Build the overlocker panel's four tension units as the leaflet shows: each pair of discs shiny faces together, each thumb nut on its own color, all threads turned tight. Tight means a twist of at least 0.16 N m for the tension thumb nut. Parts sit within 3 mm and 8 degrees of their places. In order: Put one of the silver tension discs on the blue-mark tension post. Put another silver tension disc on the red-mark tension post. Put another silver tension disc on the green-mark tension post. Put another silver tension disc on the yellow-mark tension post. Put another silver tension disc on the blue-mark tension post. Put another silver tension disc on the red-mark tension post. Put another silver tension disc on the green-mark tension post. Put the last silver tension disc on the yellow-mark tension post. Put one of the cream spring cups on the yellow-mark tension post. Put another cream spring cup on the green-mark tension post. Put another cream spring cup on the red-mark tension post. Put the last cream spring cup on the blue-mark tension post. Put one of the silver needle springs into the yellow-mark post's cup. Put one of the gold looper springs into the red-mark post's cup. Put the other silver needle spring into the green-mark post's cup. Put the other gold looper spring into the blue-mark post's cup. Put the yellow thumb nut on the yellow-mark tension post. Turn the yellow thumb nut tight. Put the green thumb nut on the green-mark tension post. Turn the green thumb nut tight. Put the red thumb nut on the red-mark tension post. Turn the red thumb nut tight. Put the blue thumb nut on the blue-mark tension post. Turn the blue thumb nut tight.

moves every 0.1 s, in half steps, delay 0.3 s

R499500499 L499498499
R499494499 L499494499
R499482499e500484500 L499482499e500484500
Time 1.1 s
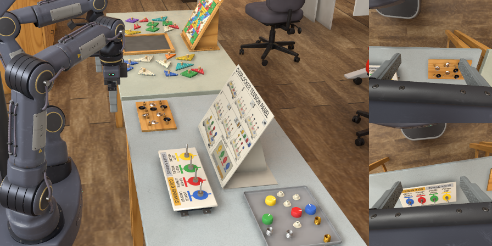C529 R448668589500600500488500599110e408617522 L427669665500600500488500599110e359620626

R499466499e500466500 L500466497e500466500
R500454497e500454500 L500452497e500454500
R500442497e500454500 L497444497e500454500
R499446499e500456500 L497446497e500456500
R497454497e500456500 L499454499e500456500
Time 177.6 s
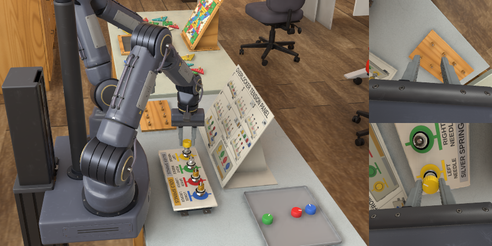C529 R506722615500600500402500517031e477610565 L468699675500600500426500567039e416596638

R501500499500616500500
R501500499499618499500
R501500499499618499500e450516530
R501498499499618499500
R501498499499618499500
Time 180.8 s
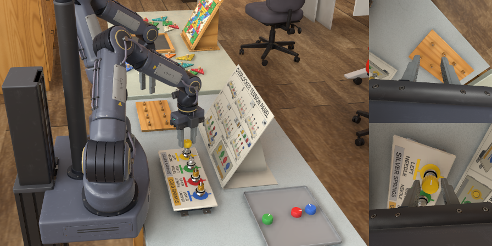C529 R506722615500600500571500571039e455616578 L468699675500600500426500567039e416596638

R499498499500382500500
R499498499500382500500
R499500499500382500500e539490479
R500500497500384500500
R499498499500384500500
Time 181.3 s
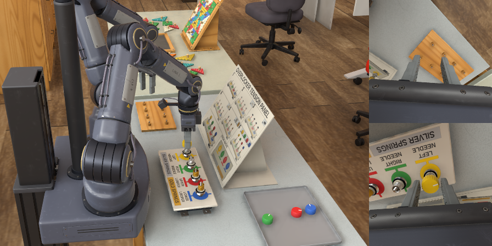C529 R506722615500600500466500594039e466611572 L468699675500600500426500567039e416596638

R499498499500382500500
R500498497500384500500
R498500496500384500500
R497500497500384500500e539502479
R499498499500382500500
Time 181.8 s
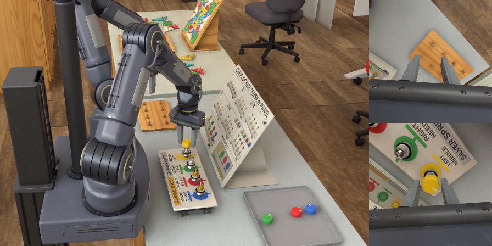C529 R506722615500600500402500518039e477610565 L469699675500600500426500567039e416596638

R499498499500384500500
R500498497500382500500
R500500497500386500500e538508481
R499500499500386500500
R497500497500384500500
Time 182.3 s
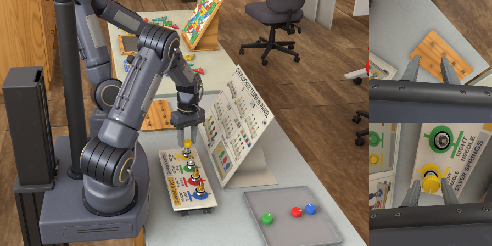C529 R506722615500600500435500424039e488611559 L469699675500600500426500567039e416596638

R497498497500384500500
R497498497500384500500
R499498499500384500500e536518482
R499500499500390500500
R499498499501430501500
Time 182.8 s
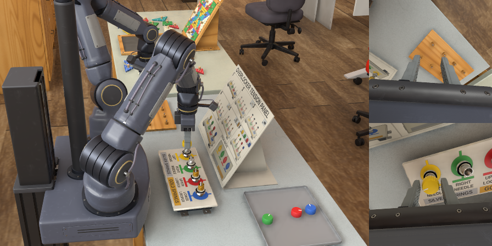C529 R506722615500600500530499405039e498614554 L469699675500600500426500567039e416596638

R499498499501470501500
hold
R497500497500500500482
hold
hold
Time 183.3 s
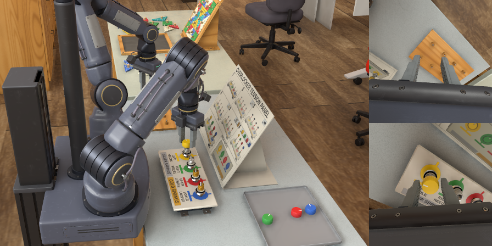C529 R506722615500600500574500433039e503617552 L469699675500600500426500567039e416596638

hold
hold
hold
R500498497500546500500
R500498497500592500500
R500498497500616500500e457480522
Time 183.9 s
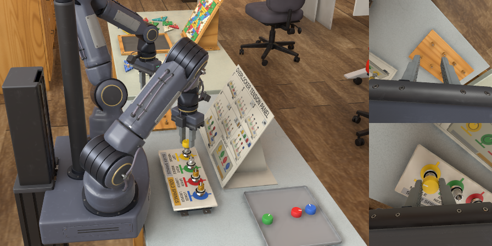C529 R506722615500600500574500433031e503617552 L469699675500600500426500567039e416596638

R500498497500620500500
R499498499500616500500
R499500499499616499500
R499500499499616499500
R499500499500618500500
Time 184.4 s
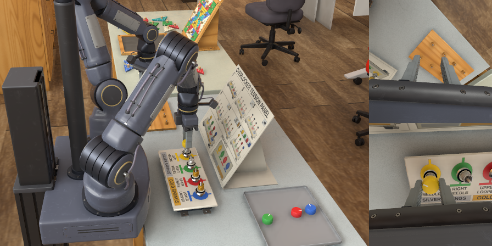C529 R506722615500600500491500400031e494613556 L468699675500600500426500567039e416596638

R499498499500616500500
R499498499500618500500e453494527
R500500500500616500500
R500500500500618500500
R500500500500618500500
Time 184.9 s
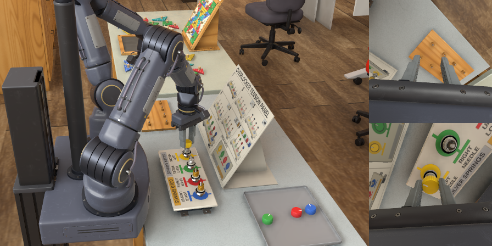C529 R506722615500600500410500457031e483610561 L469699675500600500426500567039e416596638

R500500500500616500500
R500500500500618500500
R500500500500616500500e453508530
R501500499500616500500
R501500499500618500500
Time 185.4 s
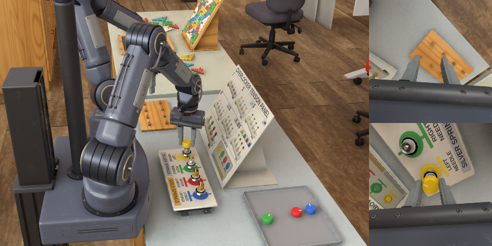C529 R506722615500600500412500547031e473610567 L468699675500600500426500567039e416596638

R501500499500618500500
R501500499500616500500
R501500499500618500500
R501500499500618500500e453524530
R501500499500618500500
